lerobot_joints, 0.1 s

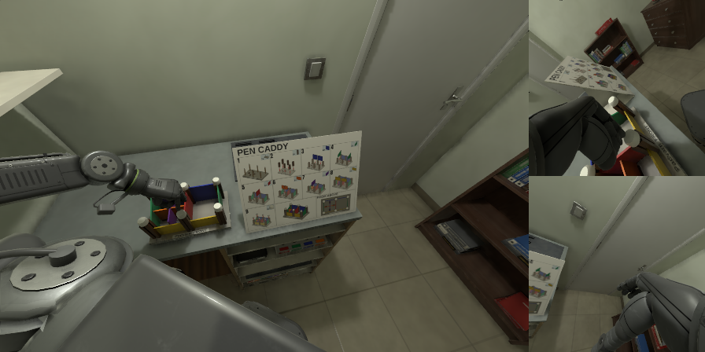R joints -23 134 46 93 111 -69 35, 526 -265 485, 0 0 -100, 100 0 0, 81, tips 13 -11 103, 18 89 104, 3 90 105, -10 90 102, -24 88 86. L joints 59 119 -85 131 123 -40 -64, 274 372 148, 0 0 -100, -58 81 0, 0, tips 17 -37 68, 15 -41 105, 5 -37 62, -9 -33 56, -18 -32 50. Torso joints 852. Base. Head 23 49. Camera 125 31 599, 61 26 -75, 39 -92 0
{"right_j1.pos": -22.7, "right_j2.pos": 134.3, "right_j3.pos": 45.7, "right_j4.pos": 93.2, "right_j5.pos": 110.9, "right_j6.pos": -68.8, "right_j7.pos": 35.4, "right_grip.pos": 100, "right_thumb_x.pos": 12.6, "right_thumb_y.pos": -10.5, "right_thumb_z.pos": 103.2, "right_index_x.pos": 17.7, "right_index_y.pos": 89.0, "right_index_z.pos": 104.3, "right_middle_x.pos": 3.4, "right_middle_y.pos": 89.6, "right_middle_z.pos": 105.3, "right_ring_x.pos": -10.5, "right_ring_y.pos": 89.9, "right_ring_z.pos": 102.2, "right_little_x.pos": -23.6, "right_little_y.pos": 87.9, "right_little_z.pos": 85.7, "left_j1.pos": 58.7, "left_j2.pos": 118.8, "left_j3.pos": -84.7, "left_j4.pos": 131.4, "left_j5.pos": 123.3, "left_j6.pos": -39.7, "left_j7.pos": -64.1, "left_grip.pos": 0, "left_thumb_x.pos": 17.4, "left_thumb_y.pos": -37.2, "left_thumb_z.pos": 67.8, "left_index_x.pos": 14.7, "left_index_y.pos": -40.7, "left_index_z.pos": 104.8, "left_middle_x.pos": 5.1, "left_middle_y.pos": -36.6, "left_middle_z.pos": 62.4, "left_ring_x.pos": -8.5, "left_ring_y.pos": -33.4, "left_ring_z.pos": 56.1, "left_little_x.pos": -18.5, "left_little_y.pos": -32.2, "left_little_z.pos": 50.0, "t1.pos": 851.6, "forward.pos": 0.0, "left.pos": 0.0, "turn_left.pos": 0.0, "pan.pos": 22.9, "tilt.pos": 48.7}

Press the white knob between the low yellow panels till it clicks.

{"right_j1.pos": -22.7, "right_j2.pos": 134.2, "right_j3.pos": 45.7, "right_j4.pos": 93.3, "right_j5.pos": 110.9, "right_j6.pos": -68.7, "right_j7.pos": 35.4, "right_grip.pos": 100, "right_thumb_x.pos": 12.5, "right_thumb_y.pos": -10.3, "right_thumb_z.pos": 103.3, "right_index_x.pos": 17.8, "right_index_y.pos": 89.0, "right_index_z.pos": 104.3, "right_middle_x.pos": 3.3, "right_middle_y.pos": 89.6, "right_middle_z.pos": 105.3, "right_ring_x.pos": -10.6, "right_ring_y.pos": 89.9, "right_ring_z.pos": 102.2, "right_little_x.pos": -23.6, "right_little_y.pos": 87.9, "right_little_z.pos": 85.8, "left_j1.pos": 58.1, "left_j2.pos": 117.4, "left_j3.pos": -86.8, "left_j4.pos": 131.0, "left_j5.pos": 122.3, "left_j6.pos": -37.3, "left_j7.pos": -64.9, "left_grip.pos": 0, "left_thumb_x.pos": 18.2, "left_thumb_y.pos": -37.1, "left_thumb_z.pos": 67.7, "left_index_x.pos": 14.6, "left_index_y.pos": -40.6, "left_index_z.pos": 105.0, "left_middle_x.pos": 5.0, "left_middle_y.pos": -36.3, "left_middle_z.pos": 62.2, "left_ring_x.pos": -8.7, "left_ring_y.pos": -32.9, "left_ring_z.pos": 55.9, "left_little_x.pos": -18.4, "left_little_y.pos": -32.3, "left_little_z.pos": 49.9, "t1.pos": 851.7, "forward.pos": 0.0, "left.pos": 0.0, "turn_left.pos": 0.0, "pan.pos": 22.9, "tilt.pos": 48.7}
